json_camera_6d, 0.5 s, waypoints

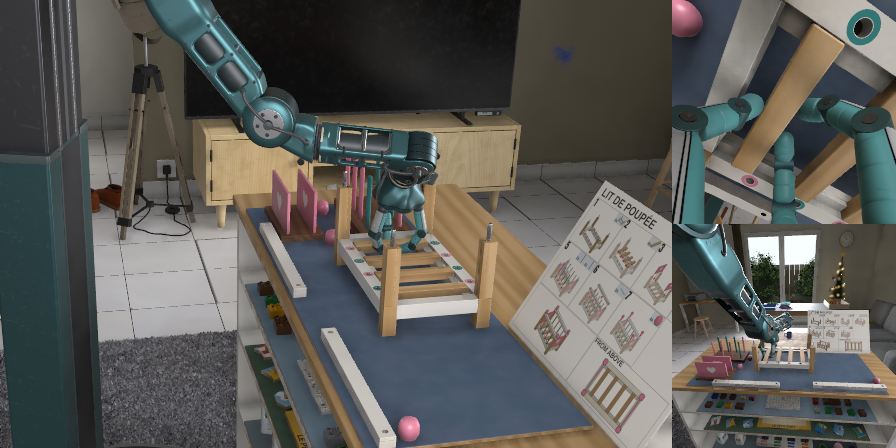R 108 40 1917, -8 86 50, 24 50 -83, 31, tips 0 -29 153, 19 11 150, -19 11 150. Base. Camera 795, 4 -93 -36
{"arm": {"position": [0.108, 0.040, 1.917], "rotation": [0.967, -0.050, 0.249, 0.240, 0.503, -0.830], "gripper": 0.031, "thumb": [0.000, -0.029, 0.153], "index": [0.019, 0.011, 0.150], "middle": [-0.019, 0.011, 0.150]}, "base": [0.000, 0.000, 0.000]}

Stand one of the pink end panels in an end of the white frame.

{"arm": {"position": [0.107, 0.029, 1.915], "rotation": [0.967, -0.050, 0.249, 0.240, 0.503, -0.830], "gripper": 0.036, "thumb": [0.000, -0.028, 0.152], "index": [0.023, 0.013, 0.151], "middle": [-0.022, 0.013, 0.151]}, "base": [0.000, 0.000, 0.000]}
